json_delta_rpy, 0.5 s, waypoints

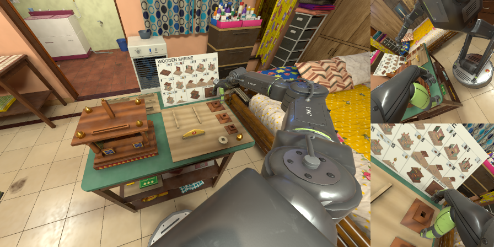R 531 -598 849, -1 0 -100, 95 -31 -1, 81, tips 15 -1 124, 24 95 125, 6 95 125, -10 40 66, -22 39 60. L 368 290 1039, -2 1 -100, 23 97 0, 33, tips 15 -23 124, 24 -71 125, 6 -71 126, -10 -40 66, -21 -39 60. Base. Head -34 48. Camera 88 -45 1351, 55 -37 -74, -56 -83 0

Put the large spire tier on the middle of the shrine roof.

{"right": {"position": {"x": 2.7, "y": -3.7, "z": -24.1}, "rotation": {"roll": -0.1, "pitch": -0.3, "yaw": -0.1}, "grip": 0.85, "thumb": {"thumb_x": 0.0, "thumb_y": 0.1, "thumb_z": 0.0}, "index": {"index_x": 0.0, "index_y": -0.1, "index_z": 0.0}, "middle": {"middle_x": 0.0, "middle_y": -0.2, "middle_z": 0.0}, "ring": {"ring_x": 0.0, "ring_y": 0.1, "ring_z": -0.1}, "little": {"little_x": 0.2, "little_y": 0.0, "little_z": -0.1}}, "left": {"position": {"x": -0.1, "y": 0.1, "z": 0.0}, "rotation": {"roll": -0.1, "pitch": 0.0, "yaw": 0.0}, "thumb": {"thumb_x": 0.7, "thumb_y": -0.8, "thumb_z": -0.2}, "index": {"index_x": -0.1, "index_y": 0.7, "index_z": 0.2}, "middle": {"middle_x": 0.0, "middle_y": 0.1, "middle_z": 0.0}, "ring": {"ring_x": 0.0, "ring_y": 0.0, "ring_z": -0.2}, "little": {"little_x": 0.2, "little_y": 0.0, "little_z": -0.7}}, "head": {"pan": 0.1, "tilt": 0.0}}
